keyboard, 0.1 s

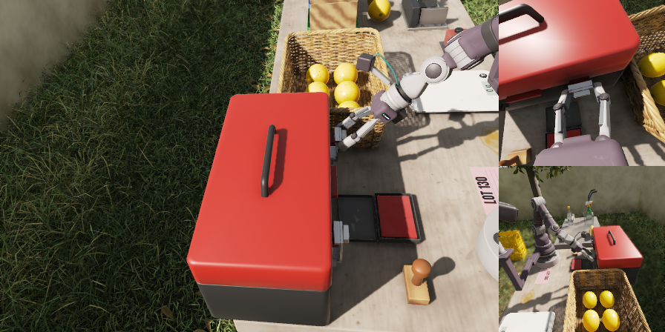R 120 496 559, -70 71 9, 13 0 99, 40. Camera 636, -9 70 70, 99 13 0

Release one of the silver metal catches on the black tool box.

> d6 f3 s1 l1 x12
